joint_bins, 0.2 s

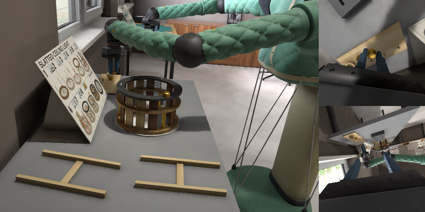R joints 53 81 -63 94 -30 66 91, 702 -524 973, 15 89 -42, -99 17 1, 66. L joints 73 9 -80 70 71 -91 12, 885 -122 840, 0 0 -100, 73 68 0, 25. Torso joints 660. Camera 792 1214 1259, -10 -91 -41, -99 8 8

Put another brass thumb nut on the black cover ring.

128 128 128 128 128 128 128 154 129 141 134 142 130 121 180 1 129
